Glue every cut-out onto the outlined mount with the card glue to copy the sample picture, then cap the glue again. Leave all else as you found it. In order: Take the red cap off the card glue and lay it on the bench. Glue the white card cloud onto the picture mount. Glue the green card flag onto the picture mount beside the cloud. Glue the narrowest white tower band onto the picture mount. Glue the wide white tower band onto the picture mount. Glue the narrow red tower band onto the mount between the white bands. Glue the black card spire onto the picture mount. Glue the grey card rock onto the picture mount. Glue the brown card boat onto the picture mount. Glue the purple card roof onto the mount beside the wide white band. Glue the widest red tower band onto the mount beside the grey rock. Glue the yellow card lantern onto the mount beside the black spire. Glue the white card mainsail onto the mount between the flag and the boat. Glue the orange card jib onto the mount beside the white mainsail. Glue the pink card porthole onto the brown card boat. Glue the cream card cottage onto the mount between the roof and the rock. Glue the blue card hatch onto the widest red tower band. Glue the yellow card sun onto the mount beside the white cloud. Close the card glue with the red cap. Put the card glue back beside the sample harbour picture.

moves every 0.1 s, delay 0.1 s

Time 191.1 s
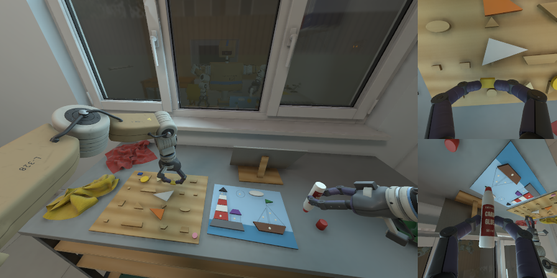C532 R577589313466571562412500452019t500482646i500518646e637535229 L459627359500600500401500516020t500519630i500483631e429537317 E514531

hold
B500497500
B501487500
Li500506497 B503474500
L502498498501500501500 B504462500
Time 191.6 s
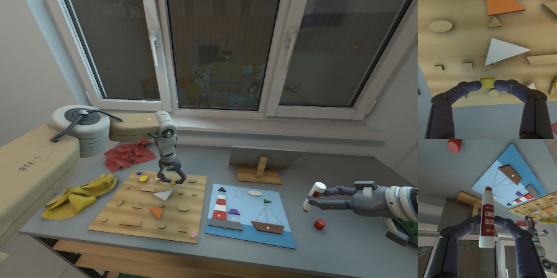C532 R578588313467571562412500452019t500482646i500518646e638535228 L460627359500600500401501516020t500519630i500483631e431537317 E514531

B505450499
L502497498 B505444499
B506440499
B506437499
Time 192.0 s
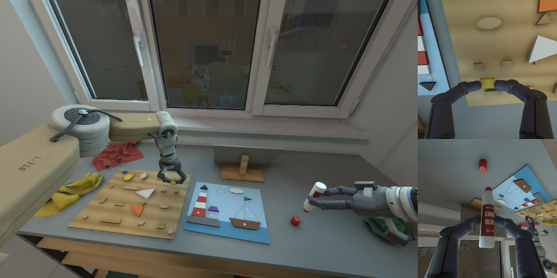C532 R577589313466571562412500452019t500482646i500518646e633535229 L459626359499600501401499516020t500519630i500483631e426537318 E514531

B506439499
B505446499
B504455499
B503467500
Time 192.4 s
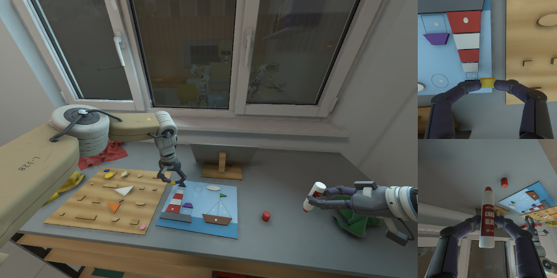C532 R577589313466571562412499452019t500482646i500518646e633535229 L459626359499600501401499516020t500519630i500483631e425537318 E514531

B502480500
hold
hold
hold
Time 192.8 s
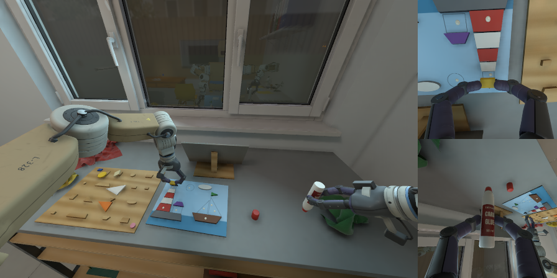C532 R576589314466571562412500452019t500482646i500518646e636535229 L458627359499600501401499515020t500519630i500483631e428537317 E514531

hold
R502499498500500500500
hold
hold
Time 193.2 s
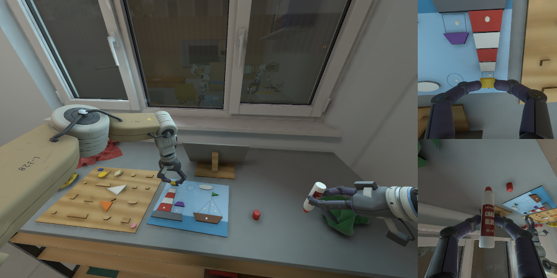C532 R577589313466571562412500452019t500482646i500518646e636535229 L459626359499600501401499516020t500519630i500483631e429537317 E514531

L498503499
L498508500
L498509500
L498506499
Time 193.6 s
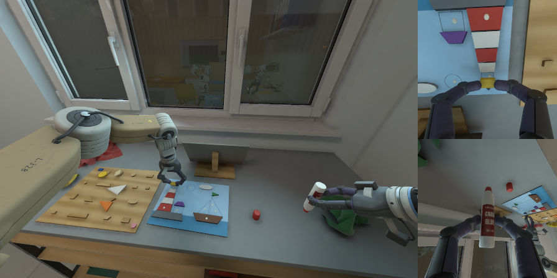C532 R577589313466571562412500452019t500482646i500518646e637535229 L459629359499600500401499516020t500519630i500483631e429539318 E514531

L498503499
hold
hold
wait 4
L499501498500499500500t500497499i500507496
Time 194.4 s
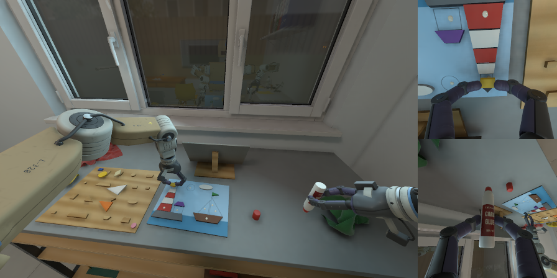C532 R577589313466571562412500452019t500482646i500518646e637535229 L458630359499600501401499516020t500519630i500483631e429539318 E514531

L500503498
L500503498500499499500
L500503498500498499500
L499505498500499500500
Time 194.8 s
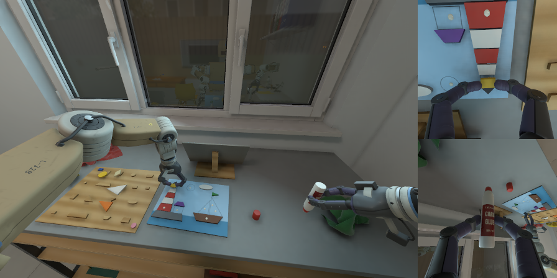C532 R577589313466571562412500452019t500482646i500518646e637535229 L459632359500600500401500513020t500520631i500483630e429540318 E514531

L499506498
L499504499
L499502499i500504498
Lt500499499i500502499
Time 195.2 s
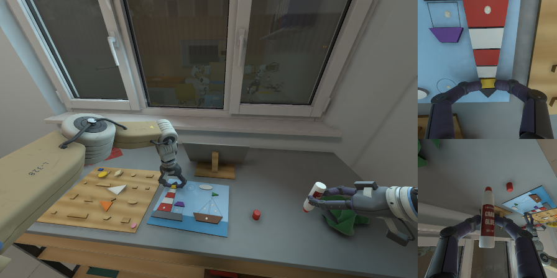C532 R577589313466571562412500452019t500482646i500518646e637535229 L459634359500600500401500513020t500520631i500483630e430542318 E514531

Lt500501500i500499500
Lt500504500i500497500
Li500496500
Lt500502500
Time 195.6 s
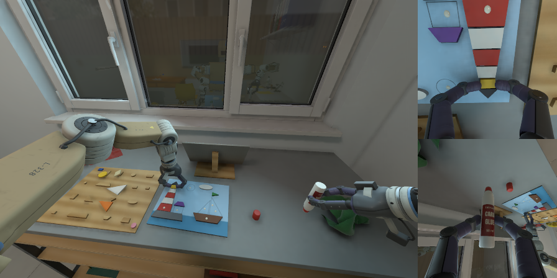C532 R577589313466571562412500452019t500482646i500518646e637535229 L459635359500600500401500513023t500522630i500482630e430542318 E514531

hold
Lt500499500
Li500499501
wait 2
L499488498500497500500
L495477498500492500500t500503500i500497500
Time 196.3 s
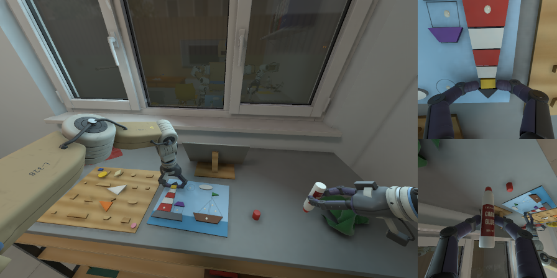C532 R577589313466571562412500452019t500482646i500518646e637535229 L459635359500600500401500513027t500522630i500479631e430542318 E514531

L482471498500483500500
L466472496500474500500
L455480496500468499500e465485493
L448489496499466499500
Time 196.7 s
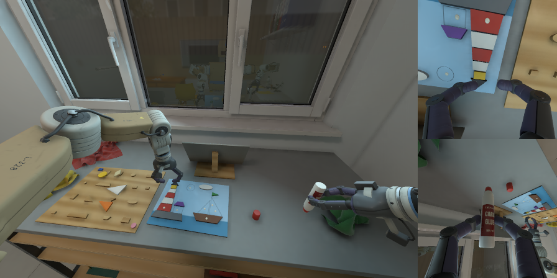C532 R577589313466571562412500452019t500482646i500518646e636535229 L452624359499600501400500490032t500525630i500476631e422537317 E514531

L445495495499466500500
L444498495500466500500
L447499495500467500500e469501488
L445499495499466500500e473499488
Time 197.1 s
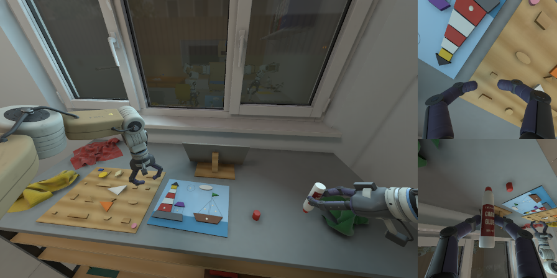C532 R577589313466571562412500452019t500482646i500518646e637535229 L427622357500600501421501439033t500525630i500476631e401535311 E514531

L446499496500466500500e477502488
L447499496500467500500e479505489
L452501496500471501500e485506492
L460501496500475501500
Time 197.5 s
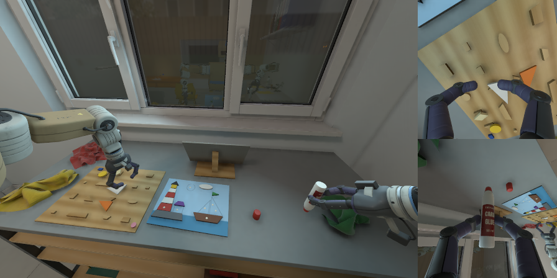C532 R577588313466571562412500452019t500482646i500518646e637535229 L407621356501600500454501411033t500525630i500476631e393535306 E514531

L471502497500482501500
L481500498500488500500
L490500498500493500500
L495499498
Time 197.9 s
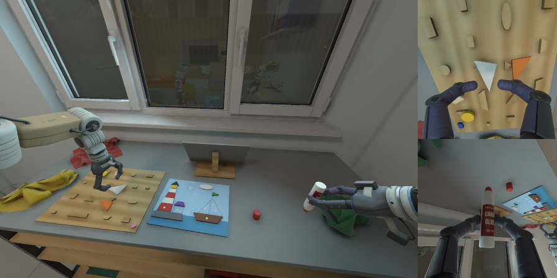C532 R577588313466571562412500452019t500482646i500518646e637535229 L394623356501600500481500402033t500525630i500476631e390537304 E514531

hold
hold
hold
hold
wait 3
